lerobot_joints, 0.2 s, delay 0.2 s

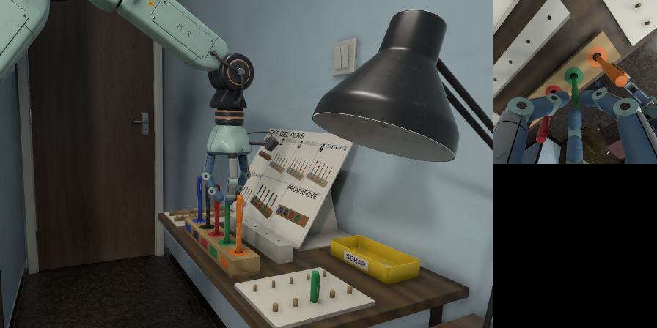R joints 9 15 96 3 58 163, 467 -70 139, 0 1 -100, -99 -11 0, 17, tips 0 -17 146, 14 8 147, -14 8 147. Torso joints 155. Base. Camera 31 -698 309, 60 79 -13, 79 -61 2
{"j1.pos": 8.9, "j2.pos": 14.6, "j3.pos": 96.2, "j4.pos": 2.5, "j5.pos": 58.3, "j6.pos": 163.5, "grip.pos": 12, "thumb_x.pos": 0.0, "thumb_y.pos": -16.8, "thumb_z.pos": 146.5, "index_x.pos": 14.5, "index_y.pos": 8.2, "index_z.pos": 146.7, "middle_x.pos": -14.3, "middle_y.pos": 7.9, "middle_z.pos": 146.8, "t1.pos": 154.9, "forward.pos": 0.0, "left.pos": 0.0, "turn_left.pos": 0.0}

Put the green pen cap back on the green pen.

{"j1.pos": 15.6, "j2.pos": 14.4, "j3.pos": 89.7, "j4.pos": 3.7, "j5.pos": 65.3, "j6.pos": 140.9, "grip.pos": 18, "thumb_x.pos": 0.0, "thumb_y.pos": -21.5, "thumb_z.pos": 147.2, "index_x.pos": 18.7, "index_y.pos": 10.7, "index_z.pos": 146.8, "middle_x.pos": -17.8, "middle_y.pos": 10.4, "middle_z.pos": 146.8, "t1.pos": 155.0, "forward.pos": 0.0, "left.pos": 0.0, "turn_left.pos": 0.0}
